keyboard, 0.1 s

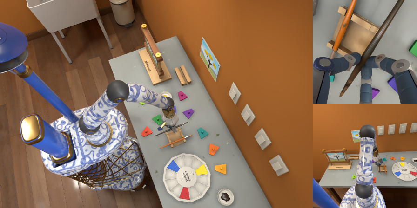R -17 1402 503, 8 98 -17, -33 19 92, 5, tips 0 -15 146, 5 6 142, -5 6 142. Base. Camera 2285, -7 90 43, 100 8 0

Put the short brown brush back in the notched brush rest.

> d1 f1 s2 k1 q1
